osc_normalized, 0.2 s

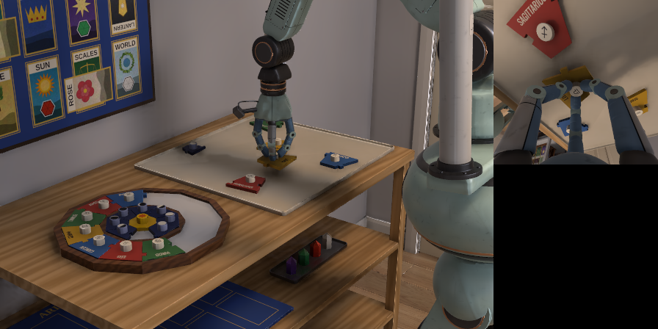R 463 5 55, 0 0 -100, 54 -84 0, 16, tips 0 -15 147, 14 8 147, -15 9 147. Base. Camera -548 1356 707, 58 -72 -37, -78 -62 -1

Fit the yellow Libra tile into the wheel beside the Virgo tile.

[-0.049, 0.242, 0.092, 0.000, -0.003, -0.021, 0.97, 0.000, 0.000, 0.000, 0.000, 0.000, 0.000, 0.000, 0.000, 0.000, 0.000, 0.000, 0.000]
